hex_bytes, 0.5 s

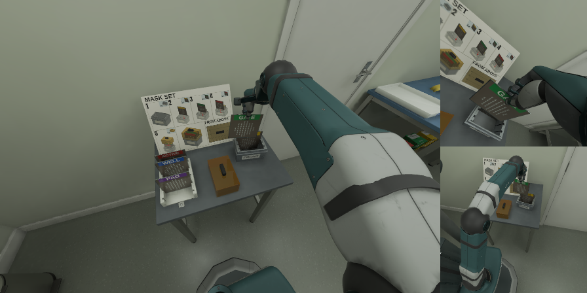R 104 352 452, -1 100 8, -7 -8 99, 0, tips 15 40 125, 24 52 126, 6 53 126. Base. Head 71 50. Camera 626, 0 77 64, 100 0 0

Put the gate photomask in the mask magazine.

800800800800800800FFF800800800800800800800800800C44800804800800
